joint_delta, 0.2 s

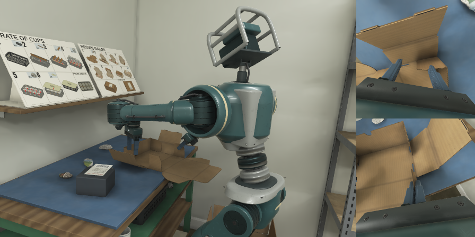R joints 28 49 -52 126 -159 72 52, 454 -173 71, 64 13 -76, 19 -98 0, 3. L joints 82 26 -92 80 -96 83 128, 526 116 98, 1 0 -100, 96 -28 1, 69. Torso joints 363. Base. Camera -435 928 518, 63 -75 -19, -76 -65 6

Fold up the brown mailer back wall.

R499500500499500498500501 L496495498490504503492499 B500500500
